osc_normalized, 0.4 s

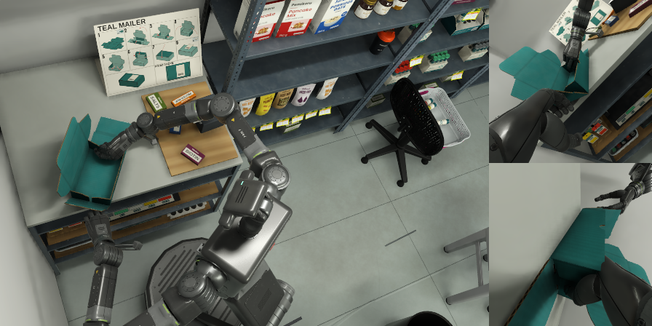R 627 -53 887, 78 32 -54, -39 92 -1, 0, tips 14 39 123, 24 52 125, 2 50 125, -10 43 56, -22 42 51. L 425 183 909, 29 -6 -96, -71 66 -26, 46, tips 15 -16 125, 21 -76 125, 4 -78 126, -12 -78 121, -27 -80 109. Base. Camera 29 537 2620, 6 -46 -88, -82 -53 22

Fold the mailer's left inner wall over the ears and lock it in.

[-0.001, 0.000, 0.004, 0.000, 0.000, 0.000, 0.99, 0.000, 0.000, 0.000, 0.000, 0.000, 0.000, 0.000, 0.000, 0.000, 0.000, 0.000, 0.000, 0.000, 0.000, 0.000, 0.068, 0.001, 0.016, -0.042, -0.238, -0.044, 0.01, 0.000, 0.000, 0.000, 0.000, 0.000, 0.000, -0.004, -0.007, 0.000, 0.000, 0.000, 0.000, 0.000, 0.000, 0.000, 0.000, 0.000, 0.000]
